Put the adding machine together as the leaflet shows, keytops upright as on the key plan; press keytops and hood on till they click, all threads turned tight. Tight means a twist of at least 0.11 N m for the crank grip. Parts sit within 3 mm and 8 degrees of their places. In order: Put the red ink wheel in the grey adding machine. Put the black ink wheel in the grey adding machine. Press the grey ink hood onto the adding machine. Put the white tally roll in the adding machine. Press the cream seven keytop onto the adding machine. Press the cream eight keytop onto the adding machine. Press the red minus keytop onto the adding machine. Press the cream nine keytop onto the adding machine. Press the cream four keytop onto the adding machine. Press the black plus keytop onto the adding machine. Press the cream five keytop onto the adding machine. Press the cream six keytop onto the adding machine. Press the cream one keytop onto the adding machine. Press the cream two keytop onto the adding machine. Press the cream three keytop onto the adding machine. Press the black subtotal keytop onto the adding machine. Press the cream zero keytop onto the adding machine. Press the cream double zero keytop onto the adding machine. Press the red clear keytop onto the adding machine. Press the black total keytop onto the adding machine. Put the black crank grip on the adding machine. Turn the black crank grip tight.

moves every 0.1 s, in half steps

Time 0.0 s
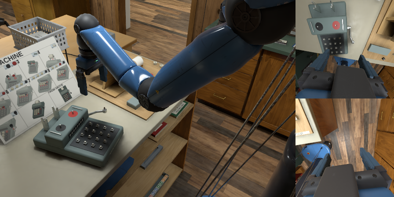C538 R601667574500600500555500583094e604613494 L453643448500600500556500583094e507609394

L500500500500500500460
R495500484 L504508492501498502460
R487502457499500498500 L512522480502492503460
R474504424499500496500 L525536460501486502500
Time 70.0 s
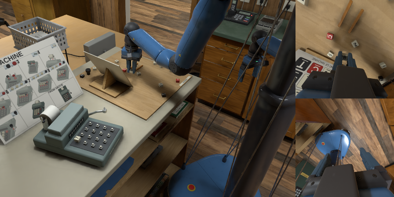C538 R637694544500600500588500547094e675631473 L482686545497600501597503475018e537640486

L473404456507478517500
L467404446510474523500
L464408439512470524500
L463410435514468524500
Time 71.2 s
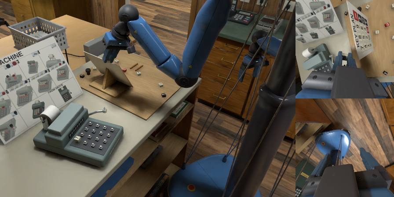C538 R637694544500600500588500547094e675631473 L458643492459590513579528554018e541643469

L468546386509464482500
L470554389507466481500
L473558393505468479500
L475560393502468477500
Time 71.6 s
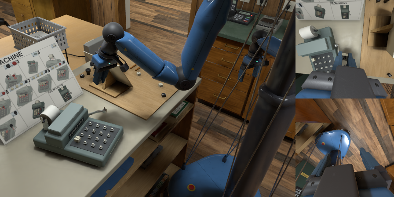C538 R637694544500600500588500547094e675631473 L452655468470595510565513575018e537642464

L477558394498470476500
L477558394498470476500
L477554394496470476500
L475552397496470474500
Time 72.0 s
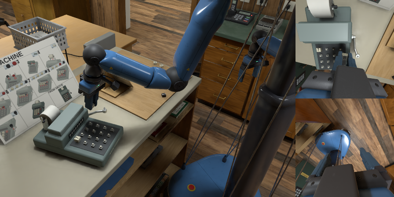C538 R637694544500600500588500547094e675631473 L447667444486599504548503588018e528640458

L472550403494472477500
L470544428495480483500
L473536456496488490500
L483526480497494496500
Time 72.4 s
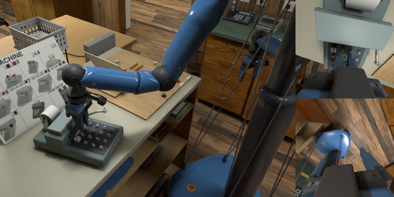C538 R637694544500600500588500547094e675631473 L442676429499600501534499594018e516634452

L495520495
L500514500498500500500
L500508500
hold
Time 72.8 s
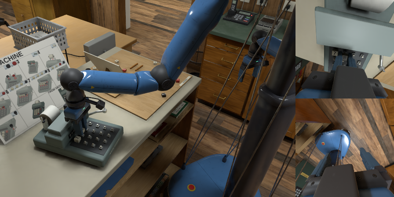C538 R637694544500600500588500547094e675631473 L441680427500600500533500595018e516634452

hold
hold
L502504502
L502510502
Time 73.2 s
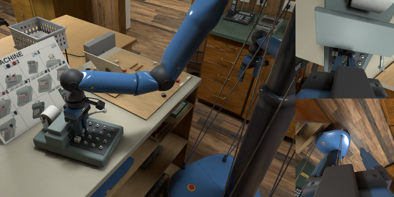C538 R637694544500600500588500547094e675631473 L441681427500600500533500594018e516634452

L502516502
L500520500
L500524500
L502530500
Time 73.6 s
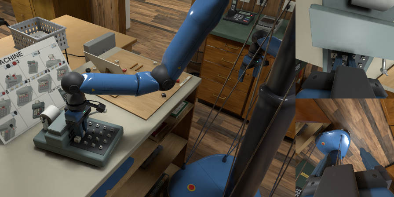C538 R637694544500600500588500547094e675631473 L441684427500600500533500594018e516634452

L502526500
hold
L502516500
L502504500
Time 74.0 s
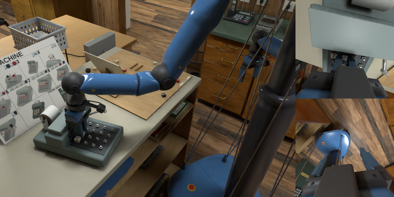C538 R637694544500600500588500547094e675631473 L441684427499600500533501594018e516634452

L502498500
L500496500
L500494500
hold
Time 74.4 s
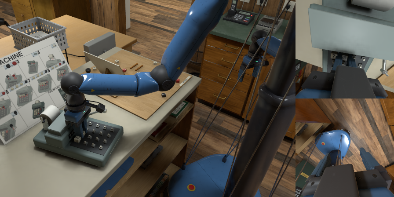C538 R637694544500600500588500547094e675631473 L441684427500600500533500595018e516634452

hold
L500498500500500500510
L500500500500500500504
L500502500
hold
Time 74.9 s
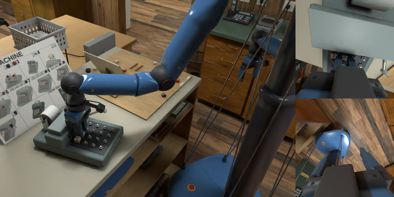C538 R637694544500600500588500547094e675631473 L441684427500600500533500595018e516634452

hold
hold
hold
hold
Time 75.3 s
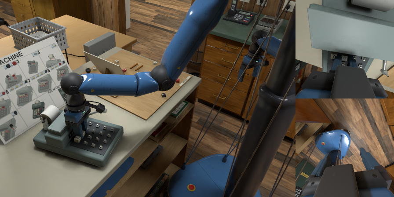C538 R637694544500600500588500547094e675631473 L441684427500600500533500595022e516634452

hold
L502486500
L503470504500500500512
L512456514500500502500
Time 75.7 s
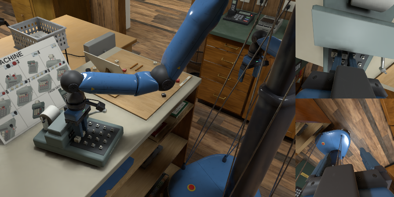C538 R637694544500600500588500547094e675631473 L441681427500600500533500595022e516634452

L525450530503498506500
L548456557504494510500
L570468584504492512500
L580480599506492511500
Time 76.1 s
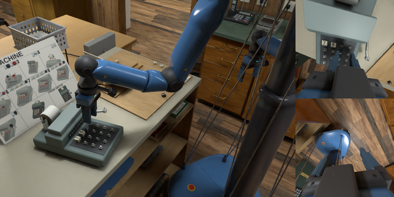C538 R637694544500600500588500547094e675631473 L451672439493600502529501596034e528640458

L583488602506492511500
L583496602503492508500
L583502600503494504500
L583506600502496500500
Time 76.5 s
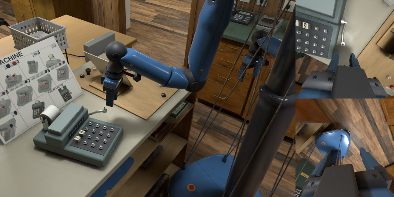C538 R637694544500600500588500547094e675631474 L468670462486599503524500597034e550644465

L585510602500496498500
L585514602499496496500
L587516600499496494500
L588520597499496494500
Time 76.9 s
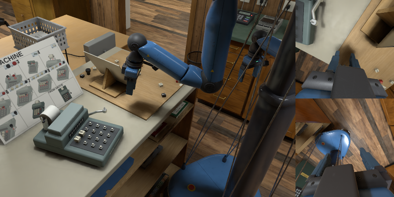C538 R637694544500600500588500547094e675631473 L487673484488599501521501598034e565644463

L590522595501494494500
L592524593501494494500
L592526593501496492500
L593526591501494492500
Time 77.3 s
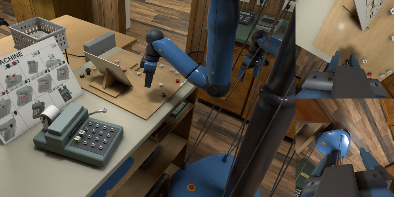C538 R637694544500600500588500547094e675631473 L506678505492600499517502599034e568643455

L597526590501494494500
L599526588501494494500
L599524586503492491500
L596524584503492491500
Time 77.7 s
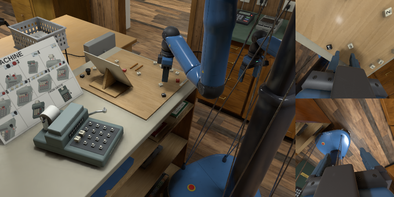C538 R637694544500600500588500547094e675631473 L528683524496600499512501599034e562644454

L589526577503494493500
L570524558503496493500
L548520537
L525516518502498498500
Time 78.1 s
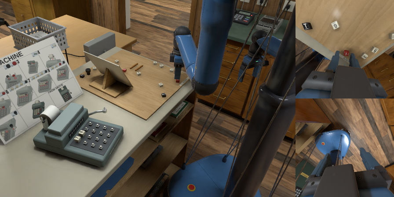C538 R637694544500600500588500547094e675631473 L543688537499600500508500600034e558644460

L507510505
L500504500
hold
hold
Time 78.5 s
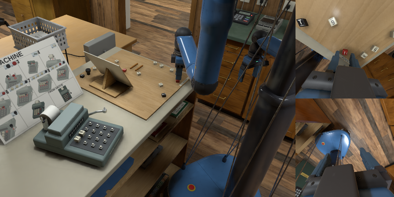C538 R637694544500600500588500547094e675631473 L544690538500600500508500600034e558644460

L500514502
L498526502
L498528500500498500500
L500524500
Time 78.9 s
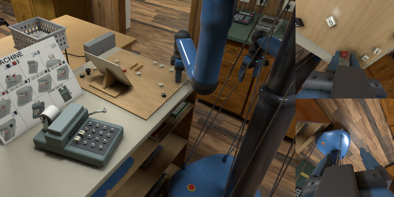C538 R637694544500600500588500547094e675631473 L543694538500600500507500600034e558644460

L500516498
L500508500
hold
hold
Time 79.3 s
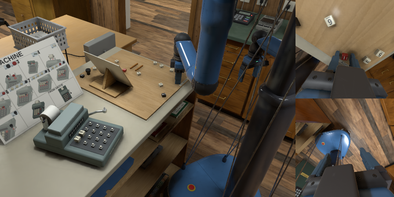C538 R637694544500600500588500547094e675631473 L543697538500600500507500600034e558644460

L500500500500500500466
hold
hold
hold
hold
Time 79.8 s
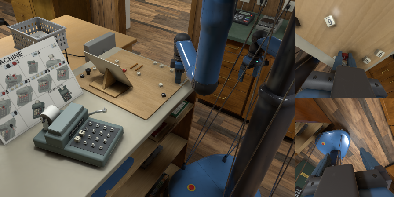C538 R637694544500600500588500547094e675631473 L543697538500600500507500600018e558644460

hold
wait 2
L500486500
L498470498500502500500
L488460488500506500500
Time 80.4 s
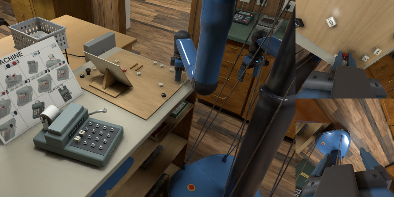C538 R637694544500600500588500547094e675631473 L543692538500600501508499600018e558644460

L472454474498510500500
L446458454496522503500
L425466433496536503500
L415476422496542503500
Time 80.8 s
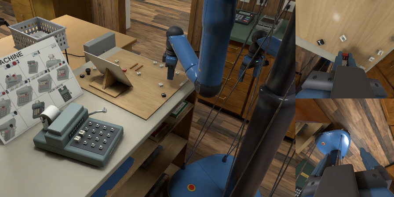C538 R637694544500600500588500547094e675631473 L530684526499600499528501596018e560644456

L410480419495544505500
L412482417495546507500
L412482417495548507500
L412482417493548507500
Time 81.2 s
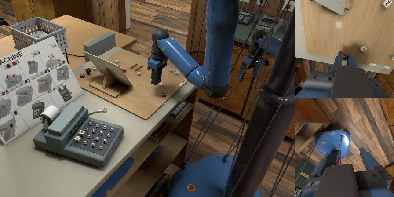C538 R637694544500600500588500547094e675631473 L511680508496600498560504580018e567643454

L414482416493546507500
L414478416495546505500
L414476416495546505500
L414476414493544507500
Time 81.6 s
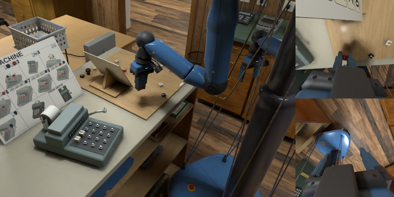C538 R637694544500600500588500547094e675631473 L492675489491600498583509555018e567644460

L414478414493544507500
L414478414493546507500
L414478416493546505500
L414482416492546503500
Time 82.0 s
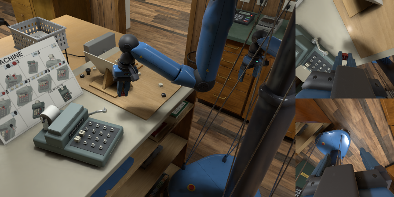C538 R637694544500600500588500547094e675631473 L474670470486599498596514523018e557645465

L412486417494548501500
L410496419495548497500
L414506420495548493500
L421518425496546488500
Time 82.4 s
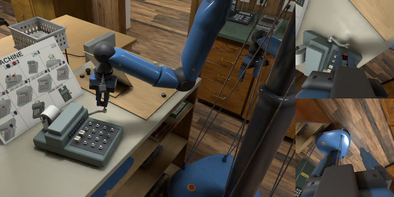C538 R637694544500600500588500547094e675631473 L456670452490600499599509486018e537642463

L433528434497540484500
L451534449500530486500
L470534466500518490500
L485528484499508496500
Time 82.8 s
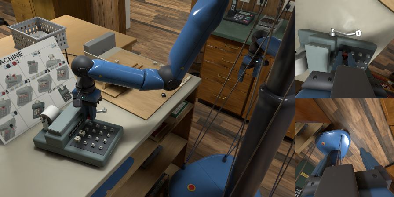C538 R637694544500600500588500547094e675631473 L446678442500600501595500468018e523638458

L495520495
L500514500
L500508500
L500504500
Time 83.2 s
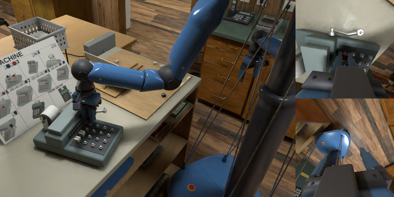C538 R637694544500600500588500547094e675631473 L446680442500600500594500467018e523638458

hold
hold
hold
L500504502
L502510500
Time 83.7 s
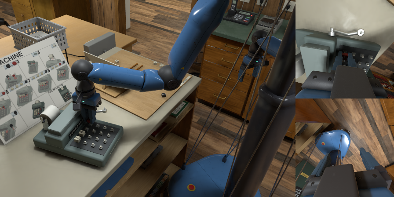C538 R637694544500600500588500547094e675631473 L446681442500600500594500467018e523638458

L502518500
L502522500
L502522500
L502522500
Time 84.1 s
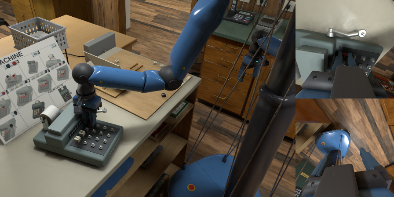C538 R637694544500600500588500547094e675631473 L446684442500600500594501467018e524638458

L502526500
hold
L500516500
L500504500
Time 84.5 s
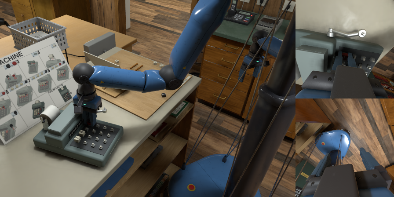C538 R637694544500600500588500547094e675631473 L446684442499600500594501467018e524638458

L500500500
L500496500
hold
hold
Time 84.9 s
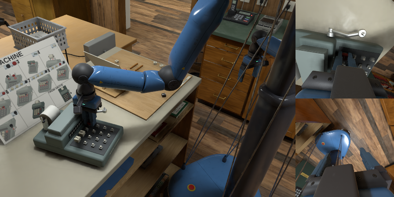C538 R637694544500600500588500547094e675631473 L446684442500600500594500467018e524638458

L500498500500500500510
L500500500500500500504
hold
L500502500
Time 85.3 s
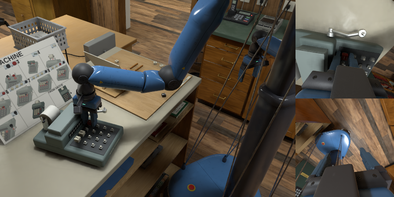C538 R637694544500600500588500547094e675631473 L446684442500600500594500467024e524638458

hold
hold
hold
hold
L500486500
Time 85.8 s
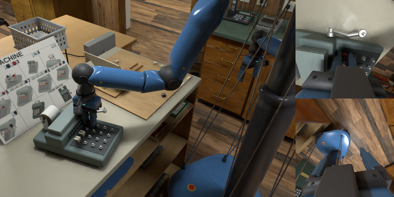C538 R637694544500600500588500547094e675631473 L446684442500600500594500467022e524638458

L502470500500500500512
L514456502498494502500
L526450512499486504500
L523448545500472512500
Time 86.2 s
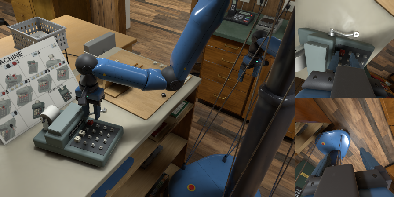C538 R637694544500600500588500547094e675631473 L449676443498600500596502472034e526639459

L515452579501460518500
L502458599503452520500
L488462605507450519500
L480462606509452519500
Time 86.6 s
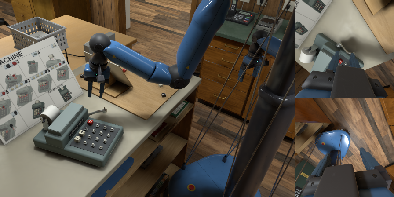C538 R637694544500600500588500547094e675631473 L449665466482598498598518511034e532641465

L476460605509452517500
L474454603510452515500
L472450604514452514500
L472448606516450512500
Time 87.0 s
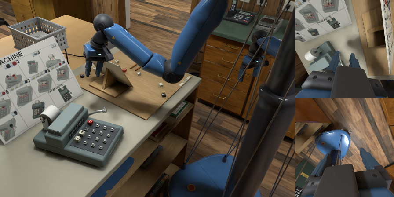C538 R637694544500600500588500547094e675631473 L443654489471596497584526547034e527639472

L472448606516450510500
L470450606517452507500
L470454606519452507500
L473466610519450507500
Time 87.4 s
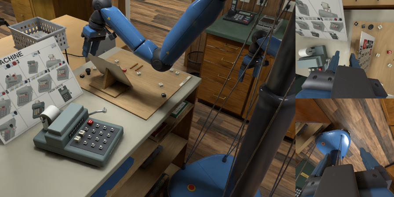C538 R637694544500600500588500547094e675631473 L436644513466594497558523578034e517633484

L475480613519448505500
L480500615519448505500
L484518614519448505500
L485534610519450505500
